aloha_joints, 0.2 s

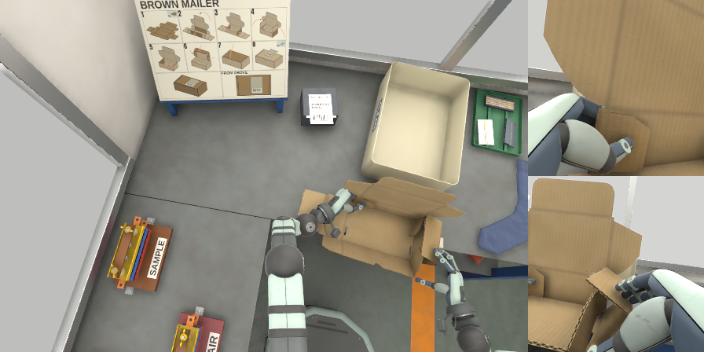R joints 76 54 32 133 -80 34 -94, 440 -146 886, 52 62 -58, 85 -31 43, 81, tips 13 -10 103, 18 89 104, 3 90 105, -10 90 102. L joints 85 11 5 61 -70 23 -2, 604 41 861, 10 -93 -35, -93 3 -36, 2, tips 15 -35 101, 19 -51 106, 4 -48 105, -11 -45 102. Torso joints 709. Base. Camera 304 302 1827, 32 6 -94, 17 -98 0
[1.484, 0.195, 0.088, 1.065, -1.225, 0.396, -0.034, 0.02, 0.015, -0.035, 0.101, 0.019, -0.051, 0.106, 0.004, -0.048, 0.105, -0.011, -0.045, 0.102, 1.329, 0.935, 0.565, 2.313, -1.390, 0.598, -1.647, 1.00, 0.013, -0.010, 0.103, 0.018, 0.089, 0.104, 0.003, 0.090, 0.105, -0.010, 0.090, 0.102, 0.709, 0.000, 0.000, 0.000]

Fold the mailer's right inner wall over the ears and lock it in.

[1.474, 0.193, 0.088, 1.060, -1.219, 0.393, -0.034, 0.00, 0.011, -0.045, 0.097, 0.018, -0.041, 0.103, 0.004, -0.042, 0.102, -0.011, -0.043, 0.101, 1.080, 0.907, 0.834, 2.308, -1.468, 0.656, -1.816, 1.00, 0.013, -0.013, 0.102, 0.018, 0.092, 0.103, 0.003, 0.092, 0.104, -0.010, 0.092, 0.101, 0.708, 0.000, 0.000, 0.000]
